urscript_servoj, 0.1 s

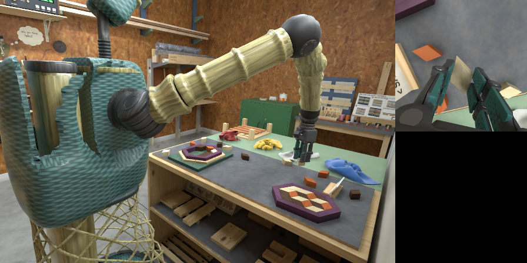R joints 134 41 13 90 -50 -54 43, 778 -503 120, 0 -1 -100, 51 86 -1, 34. Torso joints 595. Base. Camera -304 -841 508, 69 68 -27, 71 -70 4
servoj([2.3448, 0.7209, 0.2338, 1.5660, -0.8683, -0.9464, 0.7527])
rq_move(178)
set_torso([0.595])
set_base([0.000, 0.000, 0.0000])

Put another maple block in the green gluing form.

servoj([2.3842, 0.6853, 0.2363, 1.6963, -0.8956, -0.9012, 0.8047])
rq_move(192)
set_base([0.000, 0.000, 0.0001])
